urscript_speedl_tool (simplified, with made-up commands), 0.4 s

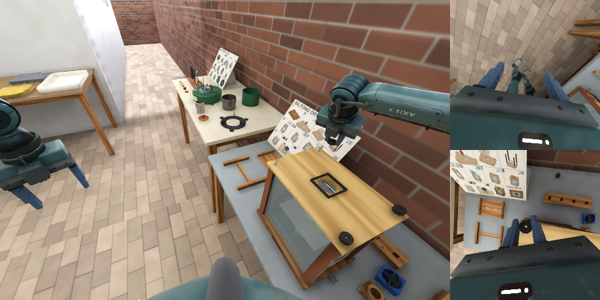R 356 351 471, 32 90 30, 69 0 -73, 24. L -390 351 262, 0 100 0, 77 0 64, 82. Base. Head 0 40. Camera 712, 0 64 77, 100 0 0

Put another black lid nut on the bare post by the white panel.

right: speedl(in_tool([-0.030, -0.058, 0.019, 0.01, 0.00, -0.06]), a=5)
right: rq_move(222)
left: speedl(in_tool([0.000, 0.000, 0.000, 0.00, 0.00, 0.00]), a=5)
left: rq_move(65)
set_base([0.000, 0.000, 0.000])
set_head([0.00, 0.00])
